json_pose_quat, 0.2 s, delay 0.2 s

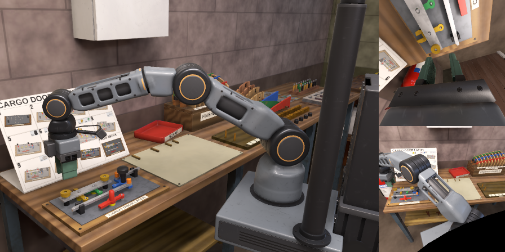R 575 310 125, -1 0 -100, -90 45 1, 33. Base. Camera -83 941 562, 40 -86 -33, -90 -43 3
{"arm": {"position": [0.575, 0.310, 0.125], "rotation": [0.004, 0.527, -0.850, -0.001], "gripper": 0.033}, "base": [0.000, 0.000, 0.000]}

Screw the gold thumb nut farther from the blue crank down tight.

{"arm": {"position": [0.514, 0.326, 0.149], "gripper": 0.070}}
